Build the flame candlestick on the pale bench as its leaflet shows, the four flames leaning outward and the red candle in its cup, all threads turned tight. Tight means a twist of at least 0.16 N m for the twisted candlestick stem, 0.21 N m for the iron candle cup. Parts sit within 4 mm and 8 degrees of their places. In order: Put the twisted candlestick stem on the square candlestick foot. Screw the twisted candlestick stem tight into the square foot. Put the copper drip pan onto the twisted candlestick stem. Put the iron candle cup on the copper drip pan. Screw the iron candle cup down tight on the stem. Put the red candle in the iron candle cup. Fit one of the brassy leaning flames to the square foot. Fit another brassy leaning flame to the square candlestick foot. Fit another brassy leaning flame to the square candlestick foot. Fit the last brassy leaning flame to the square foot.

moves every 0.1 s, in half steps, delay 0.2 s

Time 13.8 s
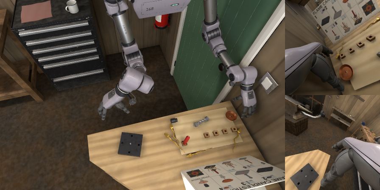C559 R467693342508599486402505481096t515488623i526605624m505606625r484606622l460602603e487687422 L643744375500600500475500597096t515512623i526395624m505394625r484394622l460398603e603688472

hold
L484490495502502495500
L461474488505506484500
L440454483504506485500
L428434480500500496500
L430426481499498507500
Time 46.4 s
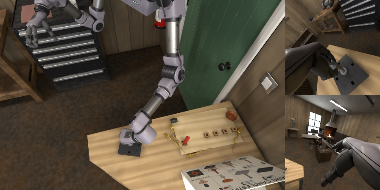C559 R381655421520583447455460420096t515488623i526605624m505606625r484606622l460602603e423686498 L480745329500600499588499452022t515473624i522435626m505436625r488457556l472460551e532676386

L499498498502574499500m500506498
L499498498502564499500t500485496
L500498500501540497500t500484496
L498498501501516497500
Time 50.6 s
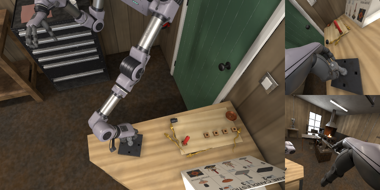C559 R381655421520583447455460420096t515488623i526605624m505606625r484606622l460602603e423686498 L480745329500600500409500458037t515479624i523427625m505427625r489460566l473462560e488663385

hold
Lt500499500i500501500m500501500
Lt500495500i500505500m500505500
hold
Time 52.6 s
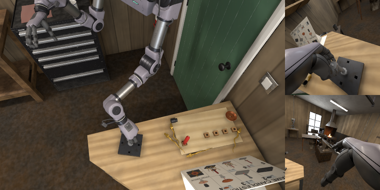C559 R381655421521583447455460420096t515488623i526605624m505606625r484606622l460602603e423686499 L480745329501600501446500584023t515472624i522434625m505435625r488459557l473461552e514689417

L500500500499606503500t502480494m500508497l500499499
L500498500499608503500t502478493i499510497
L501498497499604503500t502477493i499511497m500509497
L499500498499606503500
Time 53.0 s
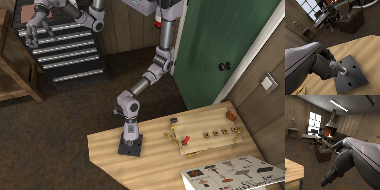C559 R381655420521583447455460420096t515488623i526605624m505606625r484606622l460602603e423686499 L480745329501600501521499598022t515472624i522434625m505435625r488457556l472460551e532691419

L499500498501608502500
L499498498501608502500
L499498498502606504500t502479493
L499498498504608503500
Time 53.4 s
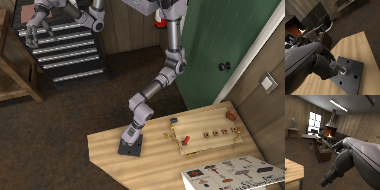C559 R381655420521583447455460420096t515488623i526605624m505606625r484606622l460602603e423686498 L480745329502600500584499554022t515472624i522434625m505435625r488457556l472460551e545686408

L499498498503606501500t501481494i499510497m500508497
L499498498503606501500
L499498498504606503500
L499498498503606501500
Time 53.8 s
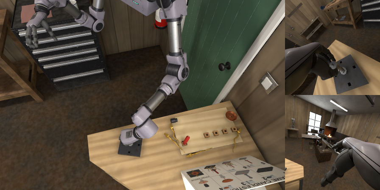C559 R381655420520583447455460420096t515488623i526605624m505606625r484606622l460602603e423686498 L480745329501600499597499478022t515472624i522434625m505435625r488457556l472460551e539679391

L499498498503596501500
L497498499502584499500
L497498499500570500500
L498496501502550499500t501480494i499511497m500509497
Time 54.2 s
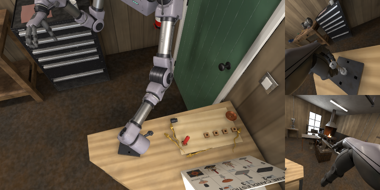C559 R381655420520583447455460420096t515488623i526605624m505606625r484606622l460602603e423686498 L480745329500600500560500420022t515472624i522434625m505435625r488457556l472460551e516669378

hold
hold
hold
Lt501482495i499509498m500507497
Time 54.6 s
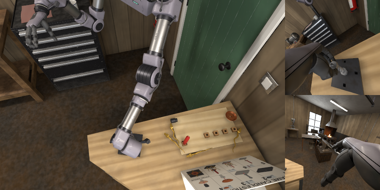C559 R381655420520583447455460420096t515488623i526605624m505606625r484606622l460602603e423686498 L480745329500600500541500409022t515472624i522434625m505435625r488457556l472460551e506661373

Lt501492498i500504499m500503499
Lt500500499i500499500m500499500
L499498498500494500500t500501500
L499500498500468500500i500499500m500499500
L502502499498444501500i500499500m500499500
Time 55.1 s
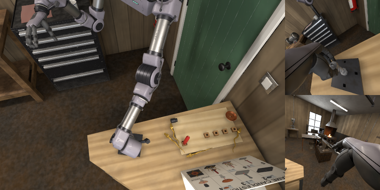C559 R381655420520583447455460420096t515488623i526605624m505606625r484606622l460602603e423686498 L480745329500600500543500410026t515474624i522433625m505434625r488457556l472460551e507662373

L504502500498428501500t500501500i500499500m500498500
L501500502500414500500t500505500i501495500m500494500r500501502l500501501
L500500500501402502500i501494500r500501505l500501504
L501500502499396503500i500496500m500496500r500501505l500501504
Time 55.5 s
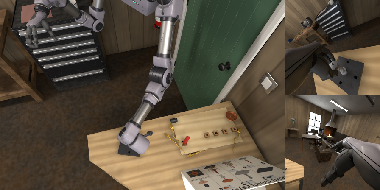C559 R381655420521583447455460420096t515488623i526605624m505606625r484606622l460602603e423686499 L480745329501600500581499442030t514476624i523430625m505431625r488457556l472460551e527674383

L501500502499394503500i500499500r500501505l500501505
L500500500499396503500i500501500r500501505l500501504
L500502500498396501500r500502504l500501504
L498500501498398501500r500501503
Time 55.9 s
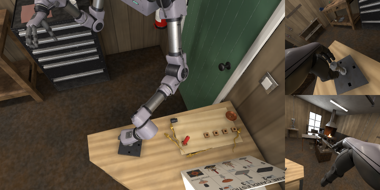C559 R381655420521583447455460420096t515488623i526605624m505606625r484606622l460602603e423686499 L480745329501600501599499515037t514479624i523426625m505427625r489459563l473462557e545682397

L498500501496394502500t501500500
L499500498496394500500
L499500498497398499500
L499500498497396499500
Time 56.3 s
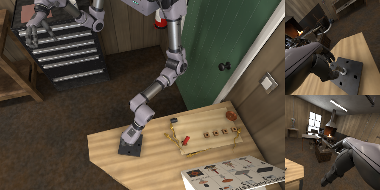C559 R381655421521583447455460420096t515488623i526605624m505606625r484606622l460602603e423686498 L480745329500600501561499579037t515479624i523427625m505427625r489460566l473462559e542688414

L500500500498394496500
L498500501498398496500
L497500499498398496500
L497500499498396496500
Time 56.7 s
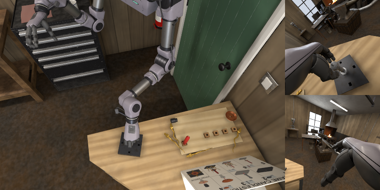C559 R381655420520583447455460420096t515488623i526605624m505606625r484606622l460602603e423686498 L480745329499600501489499599037t515479624i523427625m505427625r489460566l473462559e526691420

L499500498498398496500
L499500498499396498500
L499498498501398497500
L499498498501396497500
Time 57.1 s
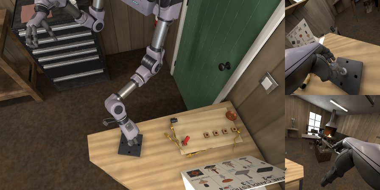C559 R381655420520583447455460420096t515488623i526605624m505606625r484606622l460602603e423686498 L480745329499600500422499563037t515479624i523427625m505427625r489460566l473462559e508686412

L499498498501396497500
L500498500501396497500
L500496500501408497500
L503494501502444499500
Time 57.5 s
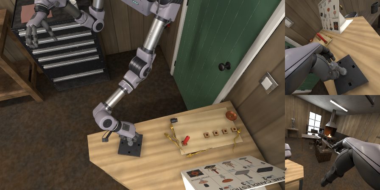C559 R381655420520583447455460420096t515488623i526605624m505606625r484606622l460602603e423686498 L480746329499600499400499491037t515479624i523427625m505427625r489460566l473462559e493673395

hold
hold
L499500498502500499500
L499500498
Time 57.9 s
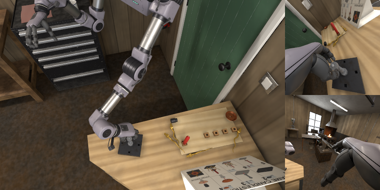C559 R381655421520583447455460420096t515488623i526605624m505606625r484606622l460602603e423686498 L480745329500600500406500467037t515479624i523427625m505427625r489460566l473462559e490667388

hold
hold
hold
Lt500496500i500504500m500504500
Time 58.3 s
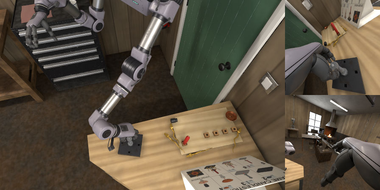C559 R381655420520583447455460420096t515488623i526605624m505606625r484606622l460602603e423686498 L480745329500600500406500467037t515479624i523427625m505427625r489460566l473462559e489666388

Lt500495500i500505500m500505500
Lt500495500i500505500m500505500
Lt500496500i500505500m500505500
Lt500496500
Lt501488497i500506498m500505498r500500499l500500499
